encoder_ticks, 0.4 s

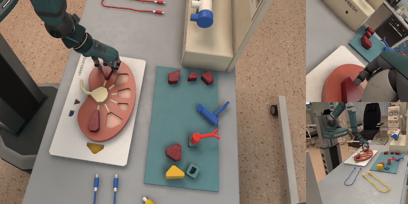R joints -19 41 136 -34 0, 455 149 905, 0 0 -100, 95 32 0, 26, tips 14 16 125, 15 69 126, 6 44 63. Torso joints 752. Camera 779 -253 1664, -15 42 -90, 90 44 5
1836,2517,3591,1665,2044,26,14,16,125,15,69,126,6,44,63,752

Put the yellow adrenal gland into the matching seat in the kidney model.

1838,2480,3604,1689,2043,34,15,13,125,16,80,126,6,44,73,752
